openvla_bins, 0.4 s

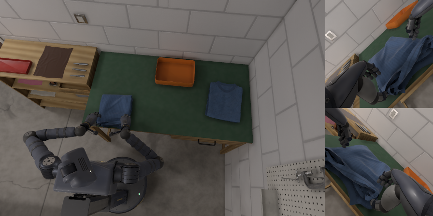R -296 113 1561, -4 16 99, -17 -97 15, 50, tips 15 14 124, 21 79 125, 4 80 125, -12 80 122, -28 81 110. L -510 100 1564, 6 17 98, -30 94 -15, 50, tips 15 -14 124, 21 -79 125, 4 -80 125, -13 -79 122, -27 -81 109. Base. Camera 2361, 0 -36 -93

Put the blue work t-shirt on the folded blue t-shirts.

130 111 104 123 130 127 134 128 128 128 128 128 128 128 128 128 128 128 128 128 128 128 128 111 104 122 124 129 134 128 128 128 128 128 128 128 128 128 128 128 128 128 128 128 128 128 128
